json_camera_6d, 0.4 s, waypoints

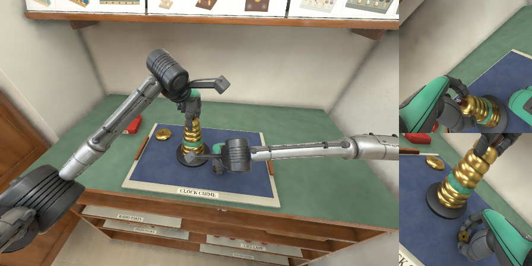R 63 120 543, 0 74 68, -4 -68 74, 19, tips 15 30 124, 24 65 125, 6 63 124, -10 43 56, -22 42 51. L -22 -39 495, 0 74 68, -21 66 -72, 47, tips 15 -15 125, 24 -77 126, 6 -78 125, -10 -40 66, -21 -39 60. Base. Camera 483, 1 -74 -68
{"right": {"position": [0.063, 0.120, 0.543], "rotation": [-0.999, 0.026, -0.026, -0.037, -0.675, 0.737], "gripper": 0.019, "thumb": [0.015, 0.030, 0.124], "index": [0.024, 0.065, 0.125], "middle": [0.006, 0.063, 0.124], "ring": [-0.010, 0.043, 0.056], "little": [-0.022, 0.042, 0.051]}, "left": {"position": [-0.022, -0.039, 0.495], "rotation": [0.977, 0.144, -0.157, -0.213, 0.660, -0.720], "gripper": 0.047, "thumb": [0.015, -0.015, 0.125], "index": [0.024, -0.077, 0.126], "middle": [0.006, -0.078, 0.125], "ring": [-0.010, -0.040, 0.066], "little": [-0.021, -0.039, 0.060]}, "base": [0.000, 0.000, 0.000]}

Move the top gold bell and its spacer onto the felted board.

{"right": {"position": [0.063, 0.121, 0.543], "rotation": [-0.999, 0.026, -0.025, -0.037, -0.674, 0.738], "gripper": 0.024, "thumb": [0.015, 0.026, 0.124], "index": [0.024, 0.068, 0.125], "middle": [0.006, 0.066, 0.124], "ring": [-0.011, 0.042, 0.056], "little": [-0.022, 0.042, 0.050]}, "left": {"position": [-0.022, -0.039, 0.495], "rotation": [0.977, 0.144, -0.157, -0.213, 0.660, -0.720], "gripper": 0.026, "thumb": [0.016, -0.033, 0.121], "index": [0.023, -0.066, 0.124], "middle": [0.006, -0.067, 0.123], "ring": [-0.010, -0.040, 0.064], "little": [-0.021, -0.039, 0.058]}, "base": [0.000, 0.000, 0.000]}
